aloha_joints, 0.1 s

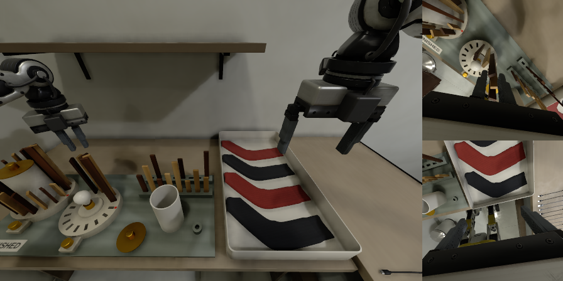R joints 130 51 -102 115 -60 98 -117, 353 -197 375, 0 0 -100, 0 -100 0, 110. L joints 94 64 -81 79 -91 102 -133, 475 429 277, 0 0 -100, 53 -85 0, 22. Torso joints 437. Base. Camera 128 2 547, 82 2 -58, 2 -100 0
[1.638, 1.119, -1.415, 1.373, -1.581, 1.784, -2.322, 0.20, 2.262, 0.894, -1.777, 2.002, -1.042, 1.703, -2.043, 1.00, 0.437, 0.000, 0.000, 0.000]

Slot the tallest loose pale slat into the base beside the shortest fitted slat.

[1.638, 1.077, -1.403, 1.443, -1.566, 1.796, -2.055, 0.20, 2.262, 0.894, -1.777, 2.002, -1.042, 1.703, -2.044, 1.00, 0.437, 0.000, 0.000, 0.000]
